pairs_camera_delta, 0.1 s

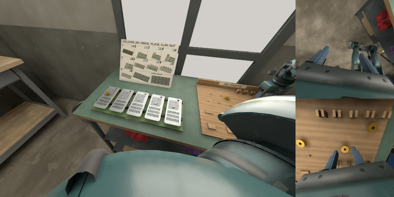R 662 7 584, 0 70 72, 100 1 -1, 42. L -419 167 218, 0 70 72, 92 -28 26, 94. Base. Head -25 46. Camera 482, 0 -70 -72

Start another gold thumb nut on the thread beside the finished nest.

R: position x=-1 y=+14 z=+6 rotation rx=-0.5 ry=+1.7 rz=+1.7 | L: position x=+0 y=+0 z=+0
